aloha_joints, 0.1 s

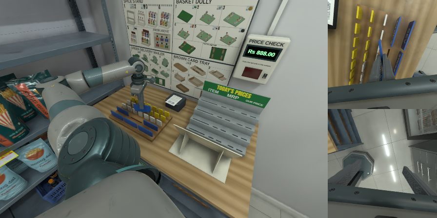R joints -15 130 20 118 -55 73 -145, 457 -391 351, 0 0 -100, 0 -100 0, 128. L joints 113 109 -109 113 -96 96 -38, 313 659 137, 0 0 -100, -68 -73 0, 5. Torso joints 766. Base. Head 57 41. Camera 98 72 640, 41 64 -65, 84 -54 0
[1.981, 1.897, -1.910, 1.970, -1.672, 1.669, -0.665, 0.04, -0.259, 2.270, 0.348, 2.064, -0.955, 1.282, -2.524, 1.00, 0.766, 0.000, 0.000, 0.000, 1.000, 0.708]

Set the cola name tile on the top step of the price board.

[1.989, 1.814, -1.918, 1.967, -1.639, 1.667, -0.369, 0.00, -0.258, 2.269, 0.348, 2.063, -0.954, 1.284, -2.524, 1.00, 0.765, 0.000, 0.000, 0.000, 1.000, 0.708]
